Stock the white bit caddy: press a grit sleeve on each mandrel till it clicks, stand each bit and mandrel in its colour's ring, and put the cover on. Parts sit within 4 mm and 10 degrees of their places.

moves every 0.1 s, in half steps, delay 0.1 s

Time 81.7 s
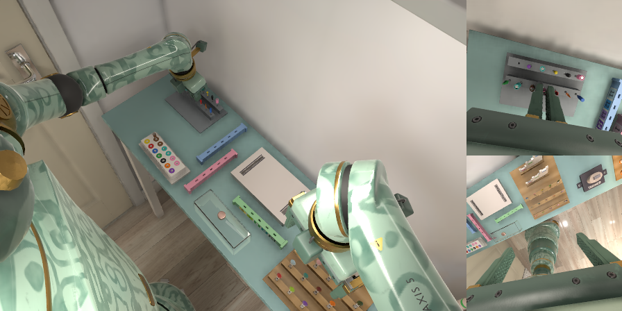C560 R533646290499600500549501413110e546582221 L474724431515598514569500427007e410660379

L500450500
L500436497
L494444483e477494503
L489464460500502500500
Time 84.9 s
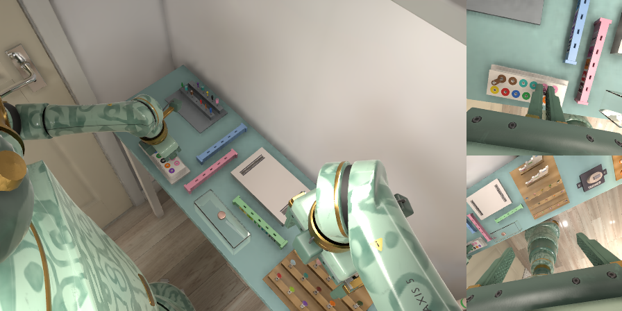C560 R533646290499600500549501413110e546582221 L461722380516598513564500423007e380664363

hold
hold
L500492500
L500478500
L506472508
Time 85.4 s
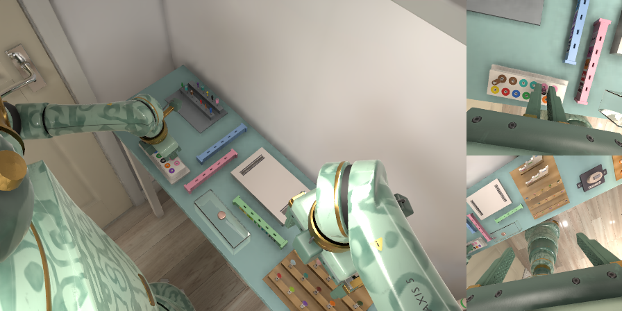C560 R533646290499600500549501413110e546582221 L461721380516598513564500423011e380664363

L514480525501498499500
L527488547
L541496569501498499500e548508520
L551498582501498499500
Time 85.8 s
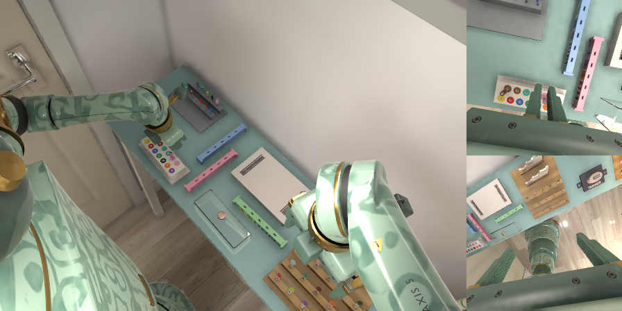C560 R533646290499600500549501413110e546582221 L464718386516598514565500424011e383663367

L555500589501498499500
L558498592501498499500
L558498595501498499500
L555498592501498499500
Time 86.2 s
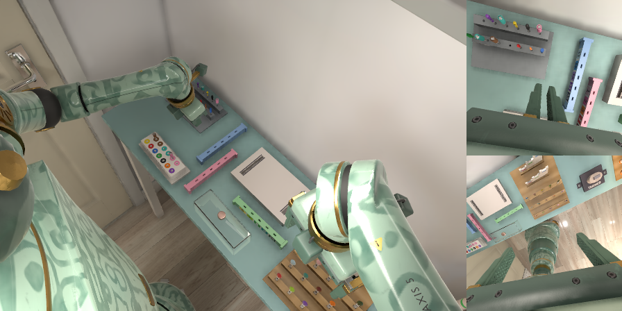C560 R533646290499600500549500413110e546582221 L476718405516598515566500425011e398664372

L554500587503498497500
L546502573503498497500
L534508554503496497500
L520508531
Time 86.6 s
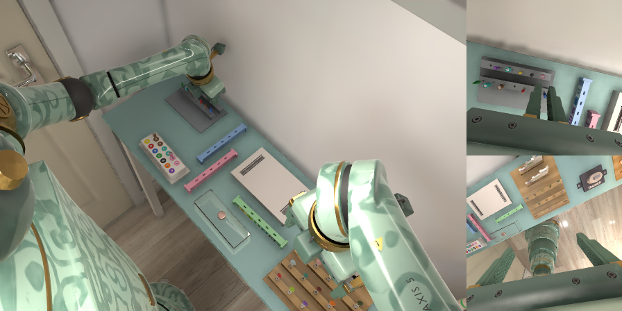C560 R533646290499600500549500413110e546582221 L488718425517597515568500427011e415661377

L507504513
hold
hold
hold
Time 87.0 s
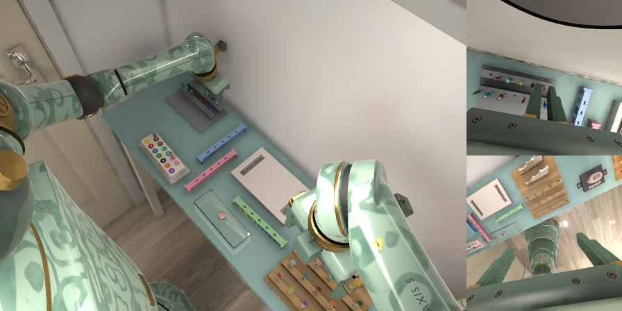C560 R533646290499600500549501413110e546582221 L489719427518597516569500427011e420660378

L500506500
L499514501
L497516500
L499516499
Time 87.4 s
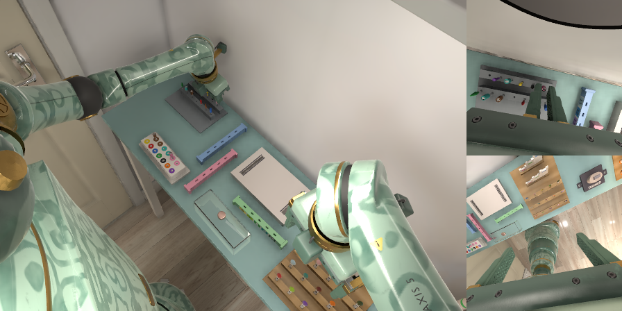C560 R533646290499600500549501413110e546582221 L489721428518597517568500427011e420660378

L501514499
L501512499
hold
hold
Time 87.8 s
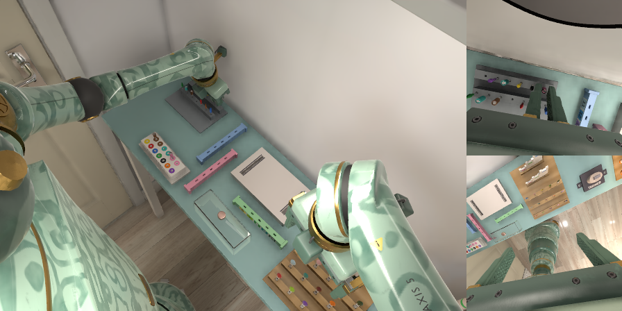C560 R533646290499600500549501413110e546582221 L489724428518597517569500427011e421660377

hold
L500498500500500500497
hold
L500500500500500500497
hold
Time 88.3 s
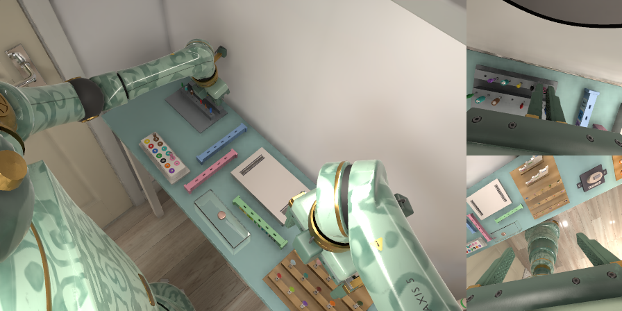C560 R533646290499600500549501413110e546582221 L489724428518597517569500427008e421661377

L499492499
L499478499
L500460500
L500442500
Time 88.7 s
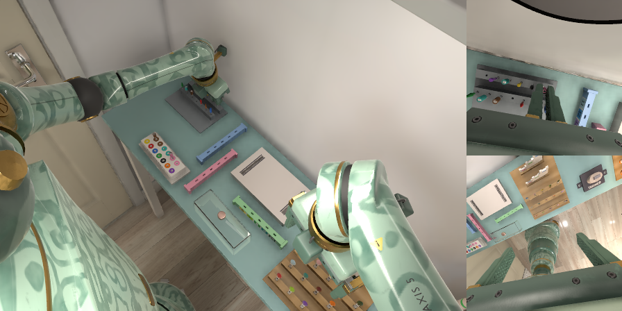C560 R533646290499600500549501413110e546582221 L489723427518597517569500427007e421660377

L494438492
L489452477500502500500
L479472459
L467488439499502501500
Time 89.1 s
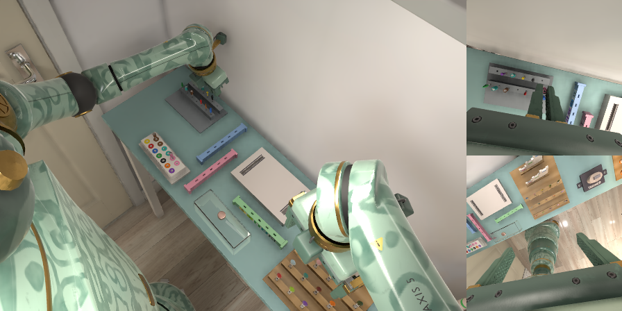C560 R533646290499600500549501413110e546582221 L489711426518597517568500427007e416659379

L462498425
L457500418500502500500e436516476
L457502415500502500500
L457502415499502501500
